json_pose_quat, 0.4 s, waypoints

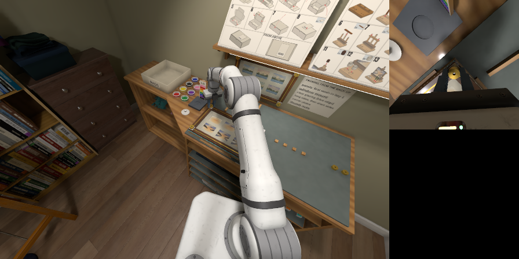R 710 281 886, 0 0 -100, 59 -81 0, 25. Base. Camera -4 173 1526, 59 19 -78, 30 -95 0
{"arm": {"position": [0.710, 0.281, 0.886], "rotation": [0.000, -0.950, -0.311, 0.000], "gripper": 0.025}, "base": [0.000, 0.000, 0.000]}

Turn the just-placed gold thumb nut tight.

{"arm": {"position": [0.709, 0.281, 0.887], "rotation": [0.000, -0.943, -0.332, 0.001], "gripper": 0.040}}
